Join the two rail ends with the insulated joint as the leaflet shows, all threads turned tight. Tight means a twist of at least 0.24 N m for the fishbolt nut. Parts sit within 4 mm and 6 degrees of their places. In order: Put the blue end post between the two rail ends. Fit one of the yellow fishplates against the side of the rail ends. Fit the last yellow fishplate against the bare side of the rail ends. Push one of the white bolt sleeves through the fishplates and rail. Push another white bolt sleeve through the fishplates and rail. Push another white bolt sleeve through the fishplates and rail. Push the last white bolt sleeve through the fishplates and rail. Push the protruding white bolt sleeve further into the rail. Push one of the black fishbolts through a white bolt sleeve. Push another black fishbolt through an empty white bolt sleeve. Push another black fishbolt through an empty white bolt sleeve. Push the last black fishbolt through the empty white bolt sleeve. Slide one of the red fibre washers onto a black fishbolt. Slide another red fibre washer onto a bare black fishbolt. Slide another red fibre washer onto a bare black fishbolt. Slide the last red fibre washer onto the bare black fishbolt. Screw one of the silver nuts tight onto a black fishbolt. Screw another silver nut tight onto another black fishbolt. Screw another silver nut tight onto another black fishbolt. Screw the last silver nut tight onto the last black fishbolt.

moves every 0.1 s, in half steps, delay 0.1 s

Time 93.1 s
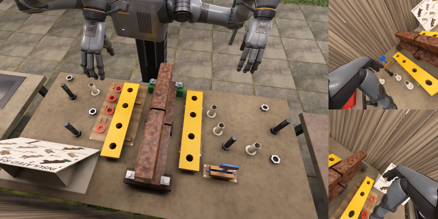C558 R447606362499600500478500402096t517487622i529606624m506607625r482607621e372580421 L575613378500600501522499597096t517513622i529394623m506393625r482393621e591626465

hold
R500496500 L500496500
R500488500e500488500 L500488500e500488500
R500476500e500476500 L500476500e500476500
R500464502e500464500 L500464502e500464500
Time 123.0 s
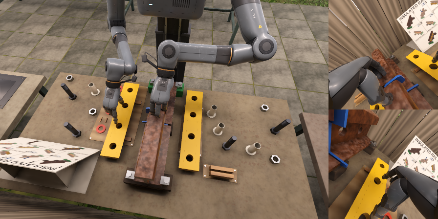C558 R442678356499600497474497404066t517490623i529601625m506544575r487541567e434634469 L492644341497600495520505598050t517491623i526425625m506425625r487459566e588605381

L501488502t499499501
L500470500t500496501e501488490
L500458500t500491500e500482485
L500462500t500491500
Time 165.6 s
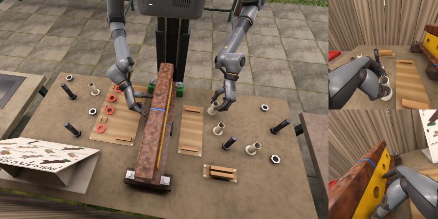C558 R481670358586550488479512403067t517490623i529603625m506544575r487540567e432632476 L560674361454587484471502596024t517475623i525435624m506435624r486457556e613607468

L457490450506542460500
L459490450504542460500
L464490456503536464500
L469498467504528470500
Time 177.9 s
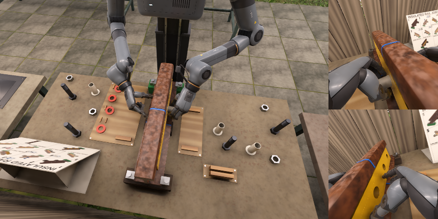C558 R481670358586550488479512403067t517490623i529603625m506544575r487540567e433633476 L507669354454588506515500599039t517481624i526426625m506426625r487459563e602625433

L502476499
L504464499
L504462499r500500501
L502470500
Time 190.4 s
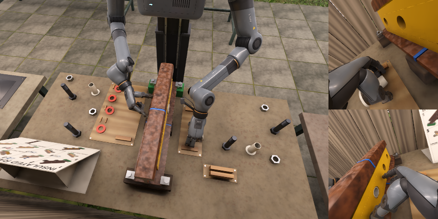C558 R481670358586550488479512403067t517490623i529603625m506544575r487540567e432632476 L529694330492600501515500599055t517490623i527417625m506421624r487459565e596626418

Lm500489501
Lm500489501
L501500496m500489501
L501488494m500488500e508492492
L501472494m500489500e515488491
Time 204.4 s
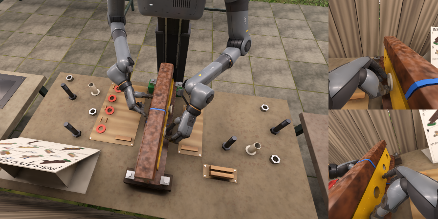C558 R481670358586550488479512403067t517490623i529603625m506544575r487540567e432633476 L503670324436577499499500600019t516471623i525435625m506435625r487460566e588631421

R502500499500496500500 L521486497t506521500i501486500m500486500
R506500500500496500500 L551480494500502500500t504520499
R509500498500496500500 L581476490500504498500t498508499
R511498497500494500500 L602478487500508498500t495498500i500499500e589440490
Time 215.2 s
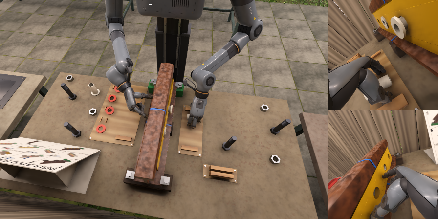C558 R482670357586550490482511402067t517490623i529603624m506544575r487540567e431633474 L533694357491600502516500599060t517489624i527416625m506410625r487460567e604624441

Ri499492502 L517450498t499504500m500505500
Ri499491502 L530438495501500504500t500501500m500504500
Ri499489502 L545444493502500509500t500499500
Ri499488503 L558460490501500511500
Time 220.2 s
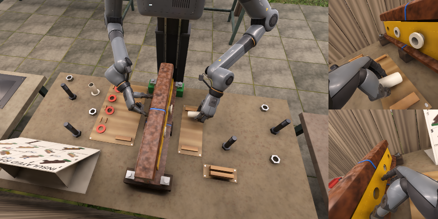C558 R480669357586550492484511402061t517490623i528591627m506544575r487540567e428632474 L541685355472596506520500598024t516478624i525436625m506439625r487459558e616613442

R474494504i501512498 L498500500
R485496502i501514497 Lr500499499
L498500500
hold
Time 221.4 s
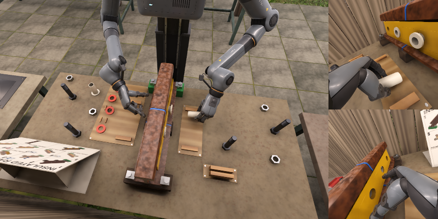C558 R476668358586550493486511402086t517487622i529603624m506576622r487540567e424630474 L541685355472596506520500598024t516478624i525436625m506439625r486458556e616613442

Rm500520500
hold
hold
R493496504497496503500t500506502i500497501m500497500 L494492509500500502500
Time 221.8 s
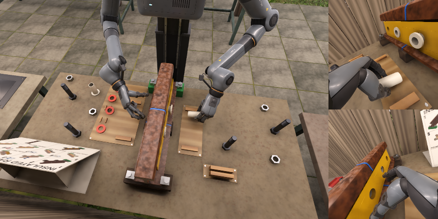C558 R476668358586550493486511402096t517487622i529606623m506607625r487540567e424630474 L541685355472596506520500598024t516478624i525436625m506439625r486458556e616613442

R483492510494492507500t500511502i499492501m500490500 L486482521500500506500
R465486518488484514500t500514502i499489501m500488500 L475468541501498511500
R447478528481476520500i499488500m500488500e440464509 L467456558503498513500
R429472538475468525500i499489500m500488500e429450513 L462448569502498515500
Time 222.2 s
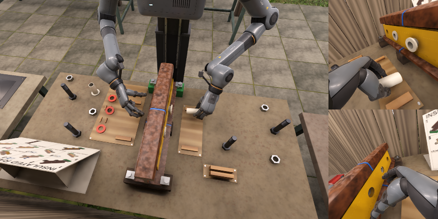C558 R472666360584554496491506401086t517496623i528598625m506598625r487540567e419627475 L538681360468595506520500598024t516478624i525436625m506439625r486458556e616612446

R416468545472464530500i499488500m500488500 L459446570504498517500
R411468548473462534500i499488500m500488500 L459458558502500515500
R409474549474466537500t500501498i500495500m500495500 L461476542501500511500
R407482551478470538500t500507499i500495500m500495500 L465492524
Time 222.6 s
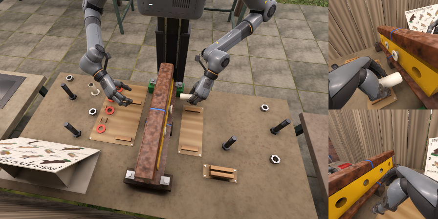C558 R454661370570571503517487402064t517503625i527584625m506584625r487540567e404615479 L530670373458590507519501598024t516478624i525436625m506439625r486458556e616609457

R404492554482476537500t500509500i500498500 L470502513501500502500
R402502553488484538500t500502500i500499500m500499500 L482502506
R402512553492492539500t500503500i500497500m500497500r500500499 L494500500
R404522552494500538500t500501500i500499500m500499500 L500500500
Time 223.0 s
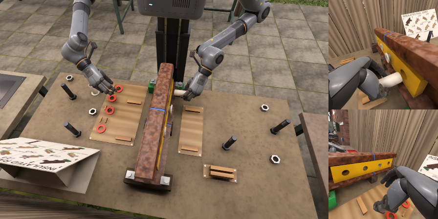C558 R430660382544590502539483410054t517509624i527580625m506580625r487540567e398601490 L523669377455589508518500598024t516478624i525436625m506439625r486458556e612613460

R409528551499506537500t500504500
R409534549501512537500t500501500
R414538546503516536500t500506499i500497499m500497499r500500499
R424536540503518530500t500502500i500501500m500501500r500500501
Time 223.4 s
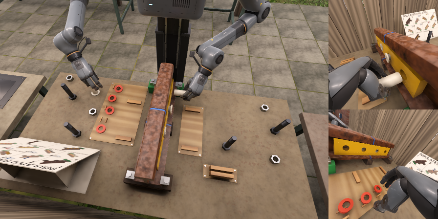C558 R409666393518598499537492408050t517512624i526578625m506578625r487540566e401594500 L523669377455589508518500598024t516478624i525436625m506439625r486458556e612613460

R436532533502516525500i500501500m500501500r500500501
R455524524501512519500r500500501
R473514516503508513500
R486506507
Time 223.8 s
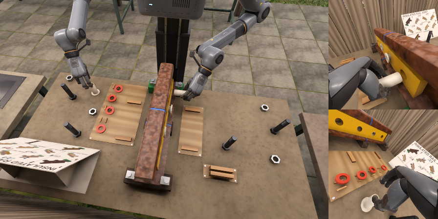C558 R397672399503600500529499404048t517514624i526579625m506579625r487540567e404593503 L523669377455589508518500598024t516478624i525436625m506439625r486458556e612613460

Rt500501500
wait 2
R502500500
hold
L498500500
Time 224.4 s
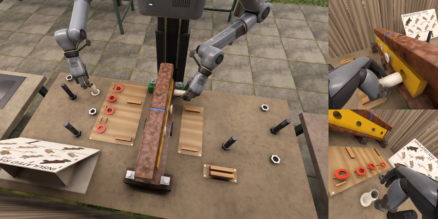C558 R395673400500600500528500404048t517515624i526579625m506579625r487540567e404593504 L523669377455589508518500598024t516478624i525436625m506439625r486458556e612613460

hold
hold
hold
L491496502500502500500
L483494502e501506488
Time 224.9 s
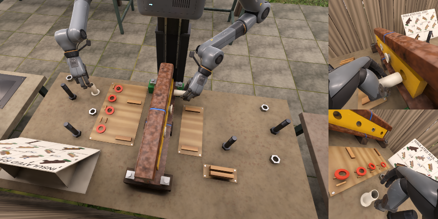C558 R395673400500600501528500404048t517515624i526579625m506579625r487540567e404593504 L523669377455589508519500598024t516478624i525436625m506439625r486458556e612613460

L479494501e497510489
L481498501e491512496
L483500502e490510499
L489500503e492508500
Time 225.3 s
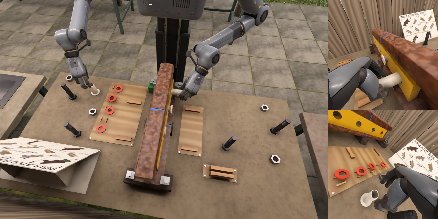C558 R395673400500600501528500404048t517515624i526579625m506579625r487540567e404593504 L518669377455589509519500598024t516478624i525436625m506439625r486458556e610615458

L493498502e496504501
Le498502501
L500500500
hold
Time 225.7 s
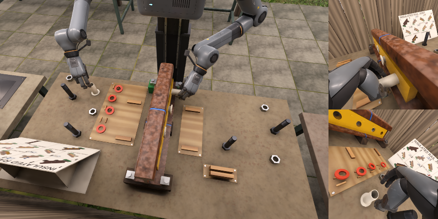C558 R395673400500600500528500404048t517515624i526579625m506579625r487540567e404593504 L517668378455589508519500598024t516478624i525436625m506439625r486458556e610616458

L500500500
L496500501
L489500501
L481498501
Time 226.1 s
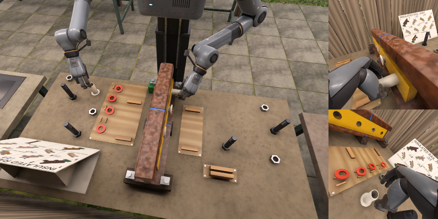C558 R395673400500600500528500404048t517515624i526579625m506579625r487540567e404593504 L517669378455589508519500598024t516478624i525436625m506439625r486458556e609616458

L477498502
L481498503
L485498502
hold
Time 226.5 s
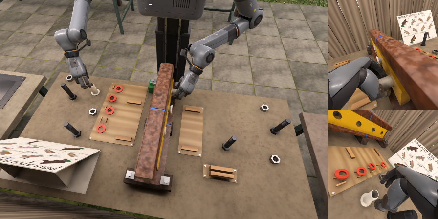C558 R395673400500600501528500404048t517515624i526579625m506579625r487540567e404593504 L513668378455589509519500598024t516478624i525436625m506439625r486458556e606619458

hold
L500500500
hold
Lt502484497i499508498m500508497
Lt501495499i500503499m500503499
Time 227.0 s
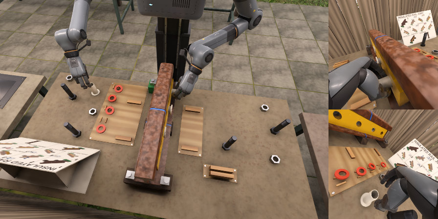C558 R395673400500600501528500404048t517515624i526579625m506579625r487540567e404593504 L512668378455589508519500598024t516478624i525436625m506439625r486458556e606620458

Lt500501500i500499500m500499500
Lt500501500i500498500
Lt500501500i500498500m500498500
Lt500501500i500497500m500498500
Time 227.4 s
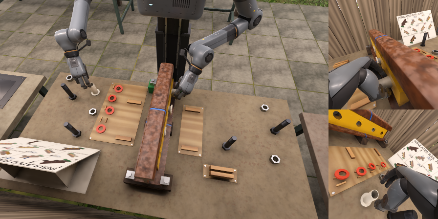C558 R395673400500600500528500404048t517515624i526579625m506579625r487540567e404593504 L512668379455589508519500598028t516480624i525435625m506437625r486458556e606620458

Lt500504500i501492500m500493500r500501502
Lt500505499i501489500m500489499r500501505
Lt500503499i501489499r500501505
Lt500499500i501492500r500501505
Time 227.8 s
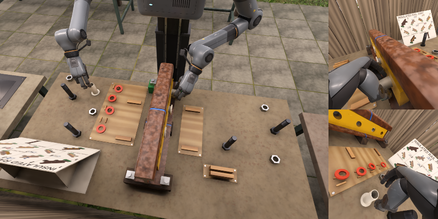C558 R395673400500600500528500404048t517515624i526579625m506579625r487540567e404593504 L512668379455589508519500598041t516484623i526426624m506427625r487459560e606619458

L500498500t500496500r500501505
L500492500r500501505
L500482500
L502470500i500500501
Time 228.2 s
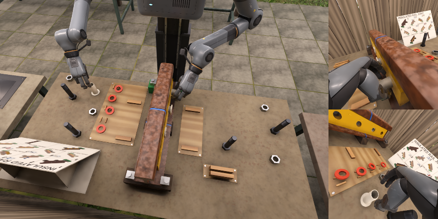C558 R395673400500600501528500404048t517515624i526579625m506579625r487540567e404593504 L512667379455589508519500598041t516481623i526422625m506425625r487460565e606619458

L504462499i500501500r500500501
L504468499i500503500
L502476500i500504500
L502488500
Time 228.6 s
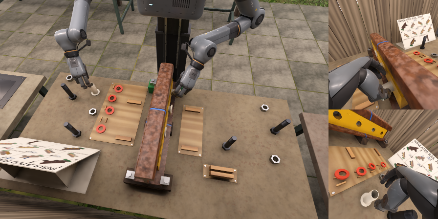C558 R395673400500600500528500404048t517515624i526579625m506579625r487540567e404593504 L513660378455589508519500598039t516481623i526424625m506425625r487460567e608618457

Li500502500
hold
hold
L511502499500496506500t500496500i499506500m500505500
L525502498501490511500
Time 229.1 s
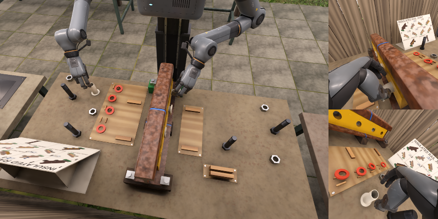C558 R395673400500600500528500404048t517515624i526579625m506579625r487540567e404593504 L513659378455589508519500598038t516481623i526426625m506425625r487460567e608618457

L544504499501484519500t500496500m500505500
L556504498502478525500t500496500i500505500m500505500
L554510499502478523500t500496500m500505500
L541518500501482519500t500496500
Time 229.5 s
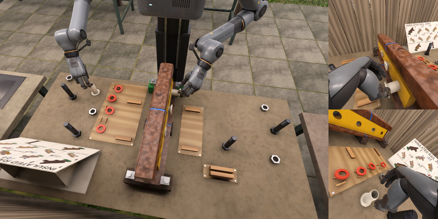C558 R395673400500600501528500404048t517515624i526579625m506579625r487540567e404593504 L521660378443582504508501600028t517476623i525432625m506431625r487460567e610611466

L519532499501488511500t500499500m500501500
L500542498501494504500t501494499i500503499m500503499r500500499
L485536500t501500500i500500499m500501500r500499500
L479524503t501495499i500502499m500503499r500500499
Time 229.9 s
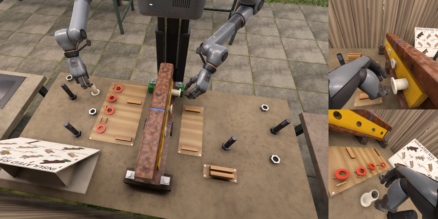C558 R395673400500600500528500404048t517515624i526579625m506579625r487540567e404593504 L525667377436577499499500600019t517471623i525436624m506436624r487460566e606611473

L472512505t500501501i500498501m500499501r500500501
L467504506i500499501
L466500506
L466500506m500499500
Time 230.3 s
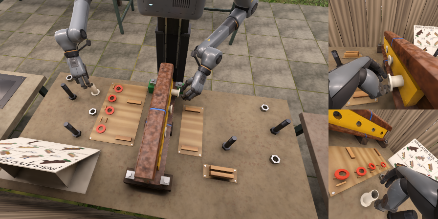C558 R395673400500600500528500404048t517515624i526579625m506579625r487540567e404593504 L520669378436577499499500600019t517471624i525435625m506436625r487460567e602614474

L468500504
L470500505
L478500505
L483500504
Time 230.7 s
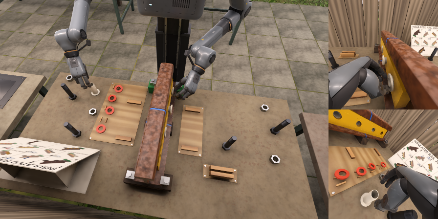C558 R395673400500600501528500404048t517515624i526579625m506579625r487540567e404593504 L513669379436577499499500600020t517472624i525435625m506435625r487460567e595618476

hold
hold
hold
R497512503t500505500i500495500m500495500 L507494498t500500499
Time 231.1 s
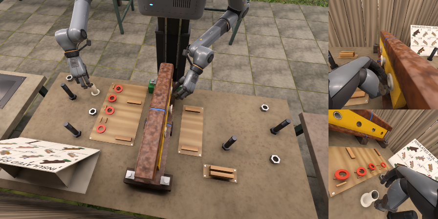C558 R396673400500600501528501404048t517515624i526579625m506579625r487540567e404593504 L512669380436577499498500600020t517472624i525435625m506435625r487460567e594619476

R500524506 L522486495
R504536507498500500500t500505500m500495500 L534482494e545478487
R507542506t500505500i500495500m500495500 L538484495e544476489
R507538504i500495500m500495500 L526490496e524484494
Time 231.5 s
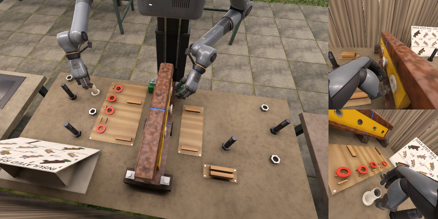C558 R396677401500600500528500404039t517519624i526574625m506574625r487540567e405595504 L515667379436577499499500600020t517472623i525435625m506435625r487460567e599616475

R504528501t499505500i500495500m500495500 Le506494500
R502516500t499505500i500495500m500495500 Lt500500501
Rt500505500i500495500m500495500
Rt500505500i500495500m500495500
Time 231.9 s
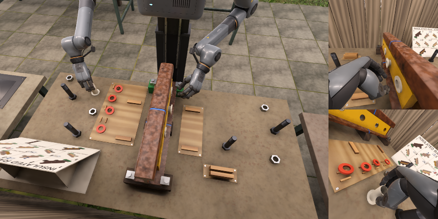C558 R397684402500600500528500404028t517524624i526569625m506568625r487540567e406598503 L519665378436577499499500600020t517472623i525435625m506435625r487460567e602614474

Rt500501500i500499500m500499500
Rt501507498i500498499m500498499r500500499
Rt501514496i500495498m500496498r500500497
Rt502518495i499492498m500493497
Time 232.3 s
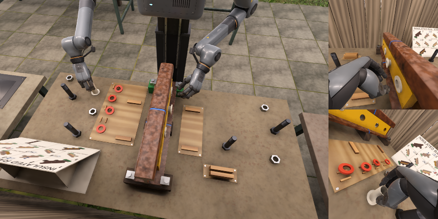C558 R397684402500600500528500404025t517525624i525567625m506566625r487540567e406598503 L519666379436577499499500600020t517472624i525435625m506435625r487460567e602614474

Rt501516496r500500497
R500490500i499491498m500492497r500500497
R500480500r500500497
R500468500t502515496r500500497
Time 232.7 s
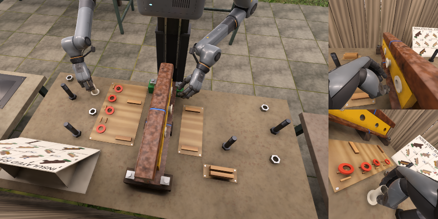C558 R397683402500600500528500404023t516527623i525567625m506566624r487540563e406598503 L519666379436577499499500600020t517472624i525435625m506435625r487460567e602614474

R500460500
R501466502r500500497
R502474500
hold
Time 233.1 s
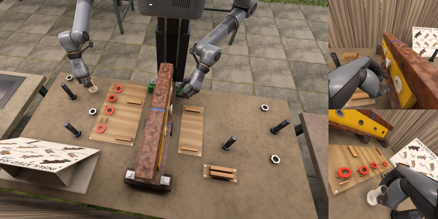C558 R397676402500600500528500404023t516527623i525567625m506566624r487540560e406594505 L519666379436577499499500600020t517472624i525435625m506435625r487460567e602614474

Rr500501498
R500500500
hold
R500498498r500502499 L500498498t500502500i500498500m500498500
R508494494500496500500 L501492490501502504500t500507500i501492500m500493500
